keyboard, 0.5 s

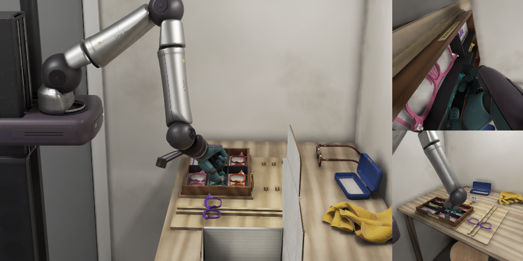R 74 700 1691, 60 80 -1, 5 -2 100, 20, tips 17 21 106, 17 70 108, 6 44 74, -10 40 64, -22 40 57. Base. Camera 731, 0 31 95, 100 1 0

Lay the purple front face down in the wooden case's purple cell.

> a8 r36 s33 i3 e29 l5 x3 thumb 0 2 1 ring 0 1 1 little 0 -1 2
